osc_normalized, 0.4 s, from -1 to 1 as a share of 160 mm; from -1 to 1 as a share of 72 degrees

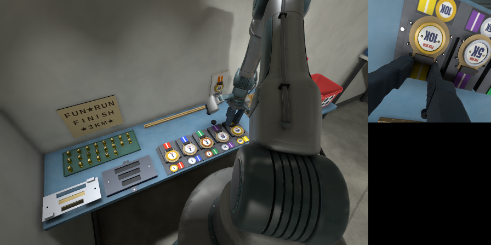R 370 -419 32, 3 9 -100, 27 96 10, 29. Base. Camera 34 182 733, 51 -46 -73, -67 -74 0

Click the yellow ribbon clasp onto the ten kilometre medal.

[0.002, -0.002, -0.003, 0.003, 0.005, 0.000, 0.11, 0.000, 0.000, 0.000]
